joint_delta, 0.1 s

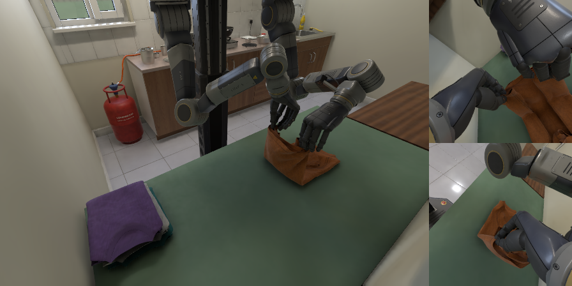R joints 0 37 -40 96 47 -104 -39, 378 35 984, 1 -19 -98, -11 97 -19, 0, tips 11 40 125, 19 47 124, 5 52 125, -12 47 121, -27 49 110. L joints 6 36 -10 79 54 -97 -64, 508 49 983, 2 -20 -98, -11 97 -20, 0, tips 15 -38 125, 20 -52 126, 4 -49 125, -13 -47 122, -28 -49 109. Torso joints 658. Base. Camera 831 -383 1354, -73 30 -61, 40 92 -2

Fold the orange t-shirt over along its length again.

R439549480459499518559500t506526489i500489495m500494497r500500500l500500500 L545491523510531460465500t502476490i499513495m501505496r500500500l500500500 B500500500
